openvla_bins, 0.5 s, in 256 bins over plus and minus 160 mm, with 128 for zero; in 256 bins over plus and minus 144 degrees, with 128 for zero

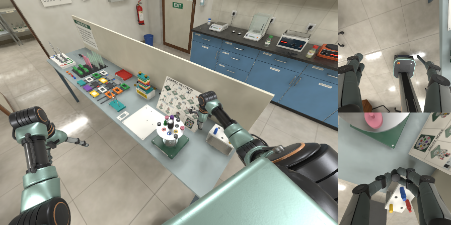R 192 81 869, 1 63 78, 21 -76 61, 10, tips 0 -15 145, 12 13 146, -12 13 146. L -458 179 630, 0 67 74, 87 -36 33, 126, tips 0 75 145, 12 -74 147, -12 -74 147. Base. Head -29 47. Camera 907, 0 -67 -74

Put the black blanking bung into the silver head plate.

40 108 131 128 130 130 0 128 128 128 128 128 128 128 128 128 128 128 128 128 128 128 255 128 128 128 128 128 128 128 128 128 128 128 128 128 128
